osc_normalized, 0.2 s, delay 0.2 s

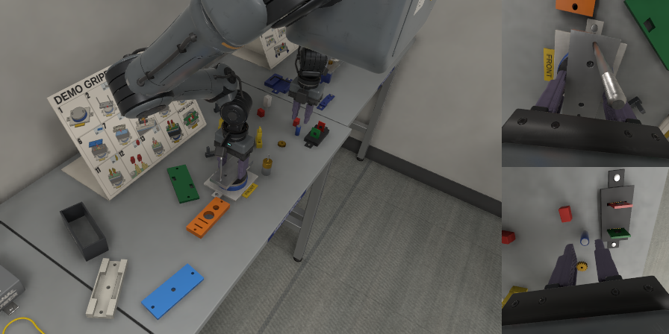R 190 -311 76, 0 0 -100, -100 -9 0, 30. L 243 0 53, 0 0 -100, 100 0 0, 56. Base. Camera -190 706 858, 34 -64 -69, -84 -54 8

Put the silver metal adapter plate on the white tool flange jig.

[0.000, 0.000, 0.000, 0.000, 0.000, 0.000, 0.37, -0.001, 0.001, -0.014, 0.000, 0.000, 0.000, 0.02, 0.000, 0.000, 0.000]
